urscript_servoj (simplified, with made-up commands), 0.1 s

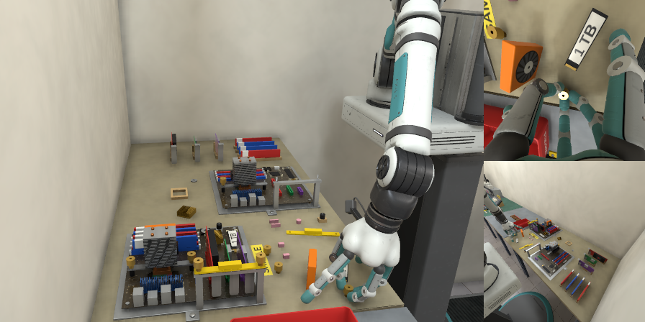R joints -63 49 90 -21 43 -49, 384 496 818, 22 -11 -97, -58 79 -22, 12, tips 0 -14 147, 99 -32 140, 8 11 147, -9 12 146, -100 -32 140. Torso joints 673. Base. Camera 706 1086 1332, -18 -91 -38, -98 18 1
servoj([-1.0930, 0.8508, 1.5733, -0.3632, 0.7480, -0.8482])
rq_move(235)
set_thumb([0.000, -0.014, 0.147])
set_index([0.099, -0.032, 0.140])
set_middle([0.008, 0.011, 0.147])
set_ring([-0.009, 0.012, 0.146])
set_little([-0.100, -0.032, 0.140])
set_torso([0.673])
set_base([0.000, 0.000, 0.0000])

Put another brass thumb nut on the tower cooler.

servoj([-1.0918, 0.8294, 1.5823, -0.3588, 0.7592, -0.8557])
rq_move(255)
set_thumb([0.000, -0.007, 0.143])
set_index([0.094, -0.030, 0.144])
set_middle([0.003, 0.006, 0.144])
set_ring([-0.006, 0.007, 0.143])
